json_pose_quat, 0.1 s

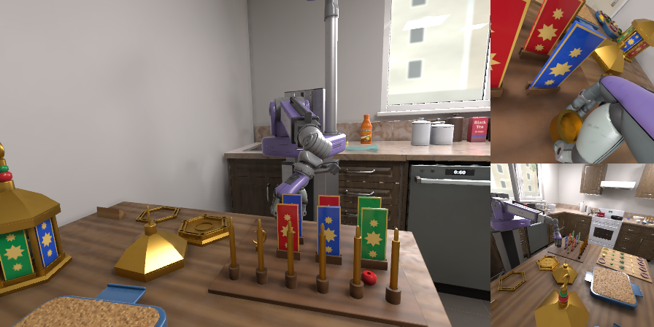R 559 287 892, 0 0 -100, 91 -42 0, 43, tips 15 18 122, 21 75 123, 4 77 123, -12 70 120, -28 72 108. Base. Camera 1190 643 1200, -76 -62 -19, -62 78 -6
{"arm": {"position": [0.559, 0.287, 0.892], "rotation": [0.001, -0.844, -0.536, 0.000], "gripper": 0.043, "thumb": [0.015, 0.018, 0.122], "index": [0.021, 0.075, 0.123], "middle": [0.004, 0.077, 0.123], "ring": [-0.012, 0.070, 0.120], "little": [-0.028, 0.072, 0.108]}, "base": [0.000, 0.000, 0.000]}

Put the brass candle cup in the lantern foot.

{"arm": {"position": [0.571, 0.265, 0.908], "gripper": 0.029, "thumb": [0.016, 0.028, 0.119], "index": [0.021, 0.069, 0.123], "middle": [0.004, 0.073, 0.122], "ring": [-0.012, 0.069, 0.120]}}
